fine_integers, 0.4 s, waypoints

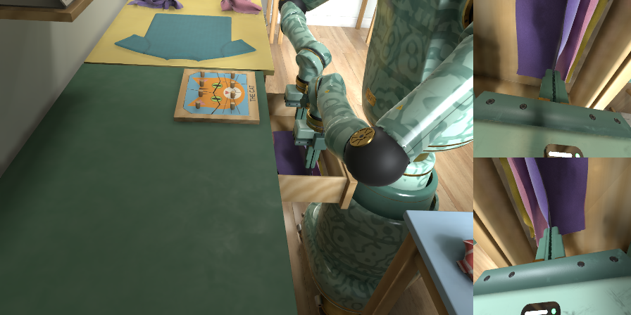R 297 -94 706, 1 0 -100, 100 -5 1, 2. L 305 80 706, 1 1 -100, -100 4 0, 2. Base. Camera 577 760 1307, -9 -76 -65, -100 7 5
29674,-9410,70556,22708,21589,154,207,30495,8022,70618,-21665,22599,62,209,0,0,0

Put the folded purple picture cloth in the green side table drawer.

29275,-9382,70156,22749,21620,199,421,30096,8051,70218,-21667,22601,62,444,-14,-2,0
